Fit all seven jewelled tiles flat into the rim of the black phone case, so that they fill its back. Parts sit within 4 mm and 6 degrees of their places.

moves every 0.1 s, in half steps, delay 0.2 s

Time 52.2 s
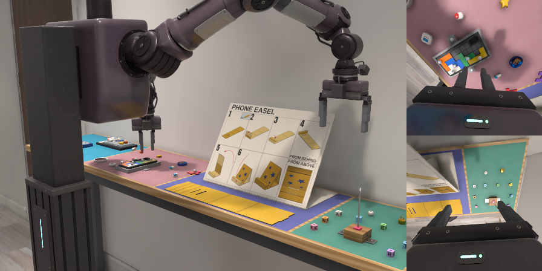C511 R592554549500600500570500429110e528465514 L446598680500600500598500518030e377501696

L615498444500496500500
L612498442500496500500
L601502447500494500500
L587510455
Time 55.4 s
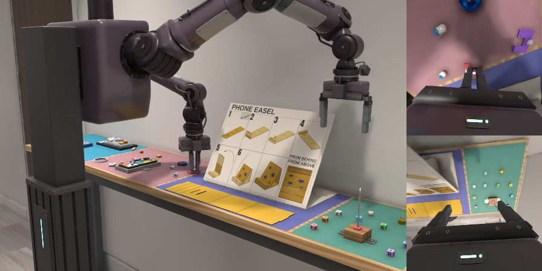C511 R592555549500600500570500429110e527465514 L490613659500600500597500525010e429512685

L483440507500498500500
L469444519500496500500
L446460534500494500500e448470526
L420478550500490500500
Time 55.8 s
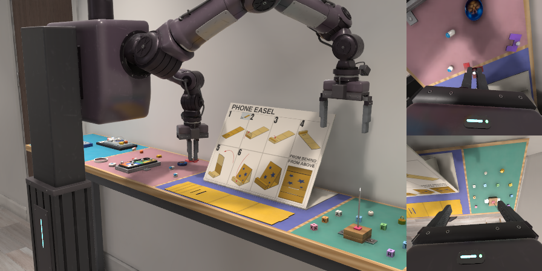C511 R592555549500600500570500429110e527465514 L488602660500600500596500526010e426506688

L405492560500486500500
L398498567500486500500
L396498568500486500500
L398500564498486501500
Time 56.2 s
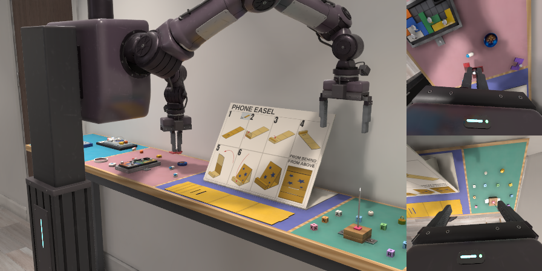C511 R592555549500600500570500429110e527465514 L470597672500600500594500535010e408502694

L409500559500486500500
L420500550501488502500e424492494
L435506540501492502500
L456516528500494500500
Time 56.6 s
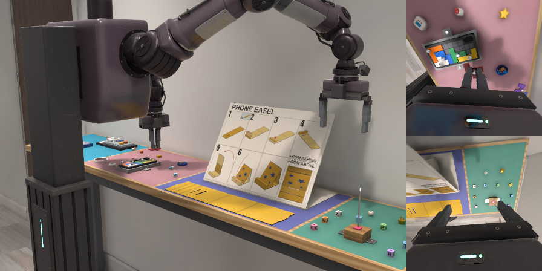C511 R592554549500600500570500429110e527465514 L449597686500600500590500545010e383502696

L471526518
L487534509
L495534503
L497528499
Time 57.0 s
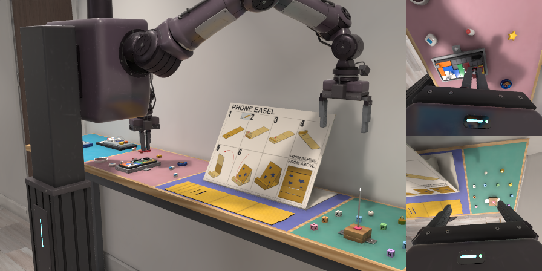C511 R592555549500600500570500429110e528465514 L440602692500600500588500548010e373502695

L499520498
L497514499
L497508499
hold
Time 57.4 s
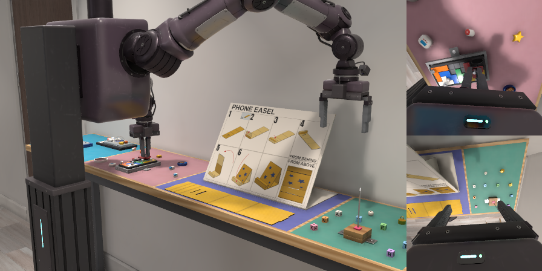C511 R592555549500600500570500429110e528465514 L440608692500600500588500548010e374505695

hold
hold
L500498500500498500500
L503500501
L503502501
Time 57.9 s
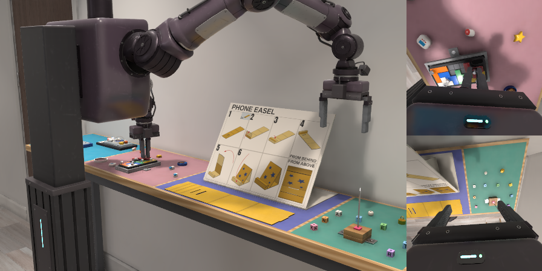C511 R592555549500600500570500429110e528465514 L440609692500600500588500548010e374505695

L500502500
L497504499
L497506499
L497506499
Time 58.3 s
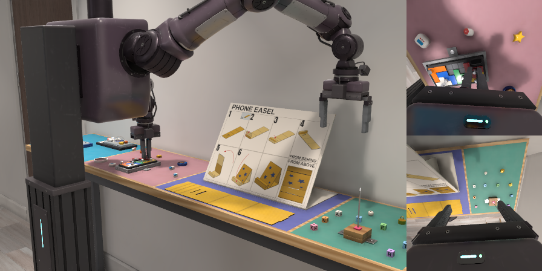C511 R592555549500600500570500429110e528465514 L441609692500600500588500548010e375505695

L498504501
L498502501
hold
hold
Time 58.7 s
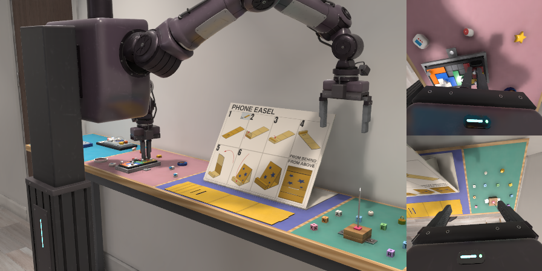C511 R592554549500600500570500429110e528465514 L441610693500600500588500548010e376506695

hold
hold
L499502498
hold
hold
hold
L499502498500500500510
L497502499500500500506
L497502499
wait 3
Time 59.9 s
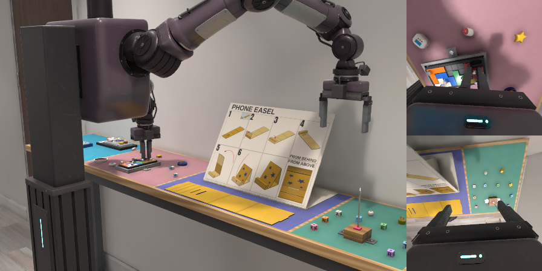C511 R592555549500600500570500429110e528465514 L441611692499600500588501548019e376506695

L497492499
L497476499
L504458498500496500514
L510444497499490498500
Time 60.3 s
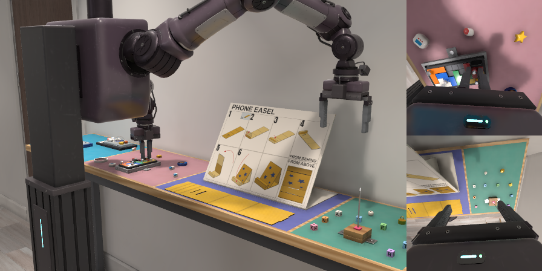C511 R592555549500600500570500429110e528465514 L441610692500600500588501548016e376506695

L531448494499476498500e522482506
L561468490499454498500e555488509
L585484488497438499500
L595494487496432497500
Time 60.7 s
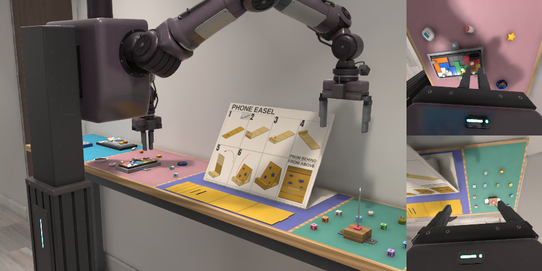C511 R592554549500600500570500429110e528465514 L444600692501600499582500557016e376502695

L594498485497430495500
L593498483500428496500
L593498486500428496500
L594498488499428494500e587512485
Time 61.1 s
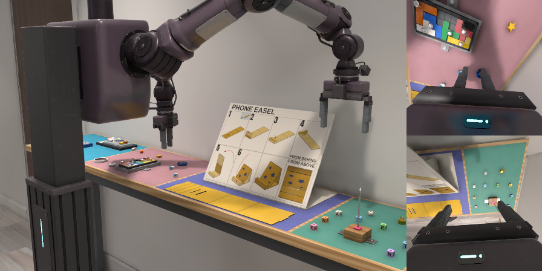C511 R592555550500600500570500429110e528465514 L465598689503600498545500590030e393504697

L594500488499428494500
L596498489502430495500
L592502489503432496500
L587504489502432495500
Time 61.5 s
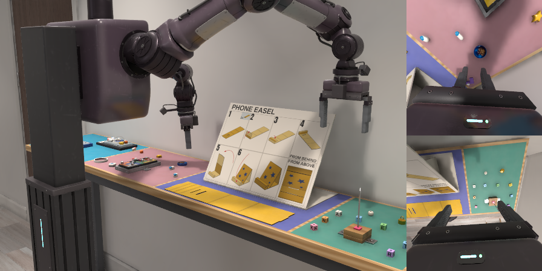C511 R592555549500600500570500429110e527465514 L487598686507600500490500600030e412507693

L569520490502444495500
L546540493501462497500
L524554498502478499500
L507556501
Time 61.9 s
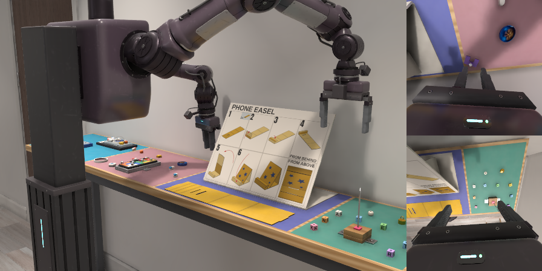C511 R592555549500600500570500429110e527465514 L507600683508600505444500583030e429512685

L497548499
L496534500
L496518500
L497506499
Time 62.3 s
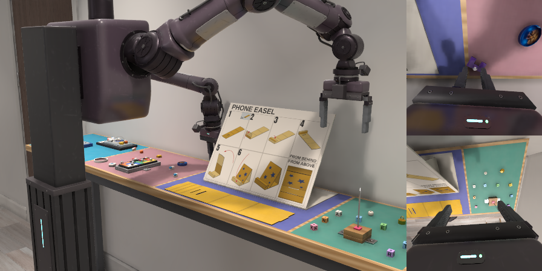C511 R592555549500600500570500429110e527465514 L510612683507600507436500577030e435519680

hold
hold
L496498500
hold
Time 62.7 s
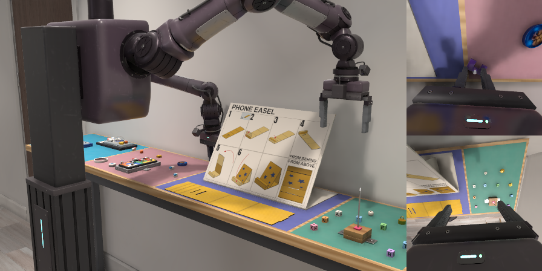C511 R592555549500600500570500429110e527465514 L510615683508599507436500577030e435520679

hold
L496498500
hold
L496496500
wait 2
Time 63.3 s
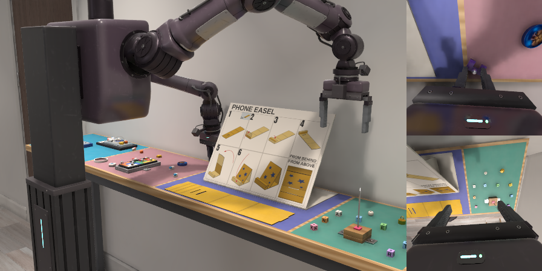C511 R592555549500600500570500429110e527465514 L510615683508599507437500577030e435520679

L497500499499500498470
hold
L496498500500500500500
hold
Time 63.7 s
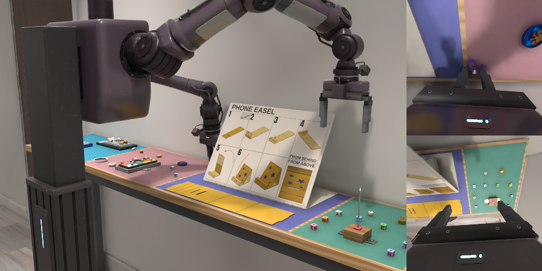C511 R592555549500600500570500429110e527465514 L510614683508599507437500577030e434520680

L497498499
hold
L497496499
L496482500e504488500
L496464500e505474504
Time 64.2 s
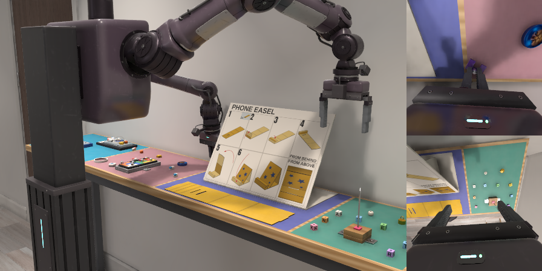C511 R592555549500600500570500429110e527465514 L510614683508599507437500577010e434520679

L493446499500504500500e496474509
L490434499500510500500e489472513
L479440495500528500500e483468518
L468456495498548501500e471472522
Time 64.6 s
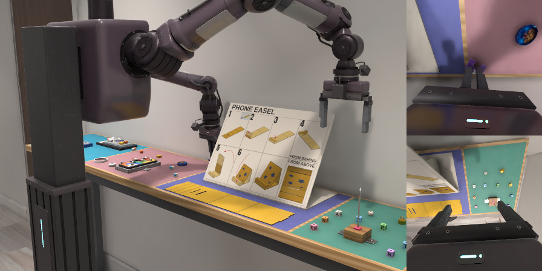C511 R592555549500600500570500429110e527465514 L510607683508599507437500578010e433516682

L457476496500564500500e461478525
L451492497500572500500e461482524
L449500498500572500500
L452498499500572500500
